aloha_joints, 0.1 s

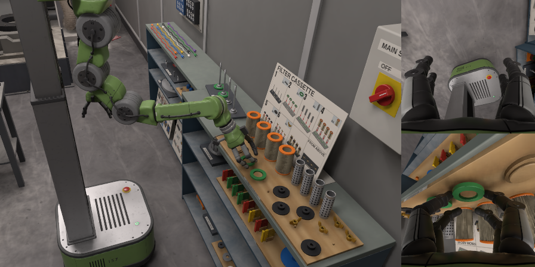R joints 26 -16 45 72 155 76 75, 545 -439 797, 51 -32 -80, 53 85 0, 53, tips 18 -34 146, 18 35 146, -18 20 144, -18 -21 144. L joints 92 -28 27 75 26 -88 92, 73 433 575, 0 0 -100, 93 -36 0, 126, tips 18 74 147, 18 -74 147, -18 -74 147, -18 74 147. Torso joints 679. Base. Camera -34 -1332 1622, 32 76 -57, 93 -36 3
[1.605, -0.489, 0.466, 1.307, 0.452, -1.531, 1.612, 1.00, 0.018, 0.074, 0.147, 0.018, -0.074, 0.147, -0.018, -0.074, 0.147, -0.018, 0.074, 0.147, 0.448, -0.281, 0.785, 1.263, 2.698, 1.324, 1.316, 0.42, 0.018, -0.034, 0.146, 0.018, 0.035, 0.146, -0.018, 0.020, 0.144, -0.018, -0.021, 0.144, 0.679, 0.000, 0.000, 0.000]

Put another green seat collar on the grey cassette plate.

[1.606, -0.488, 0.465, 1.307, 0.452, -1.531, 1.612, 1.00, 0.018, 0.074, 0.147, 0.018, -0.074, 0.147, -0.018, -0.074, 0.147, -0.018, 0.074, 0.147, 0.443, -0.294, 0.830, 1.291, 2.671, 1.397, 1.290, 0.30, 0.018, -0.023, 0.145, 0.018, 0.018, 0.143, -0.018, 0.018, 0.143, -0.018, -0.018, 0.143, 0.679, 0.000, 0.000, 0.000]
